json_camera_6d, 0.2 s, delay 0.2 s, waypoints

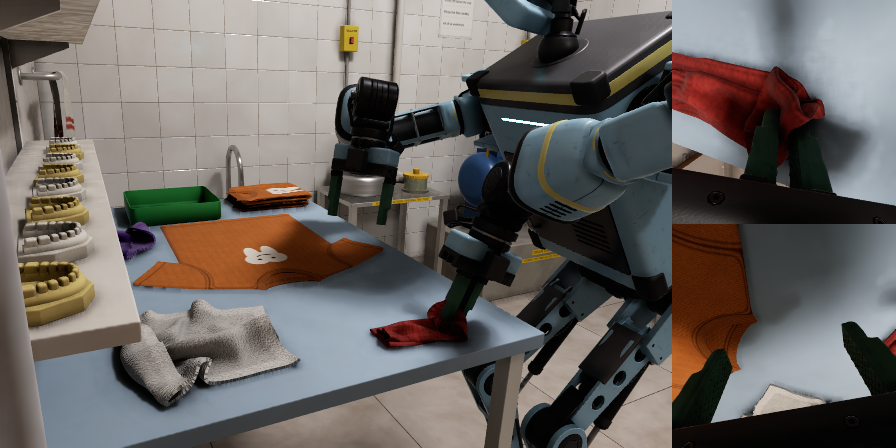R 38 -19 923, -16 99 7, 86 17 -48, 90. L 180 139 777, -39 91 14, 86 31 40, 10. Base. Camera 1129, 3 -96 -28
{"right": {"position": [0.038, -0.019, 0.923], "rotation": [0.481, 0.013, 0.876, 0.862, 0.172, -0.476], "gripper": 0.090}, "left": {"position": [0.180, 0.139, 0.777], "rotation": [-0.317, -0.276, 0.907, 0.864, 0.311, 0.396], "gripper": 0.010}, "base": [0.000, 0.000, 0.000]}

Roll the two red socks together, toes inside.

{"right": {"position": [0.037, -0.018, 0.922], "rotation": [0.481, 0.012, 0.876, 0.862, 0.172, -0.476], "gripper": 0.090}, "left": {"position": [0.178, 0.137, 0.774], "rotation": [-0.317, -0.275, 0.908, 0.898, 0.222, 0.380], "gripper": 0.006}, "base": [0.000, 0.000, 0.000]}
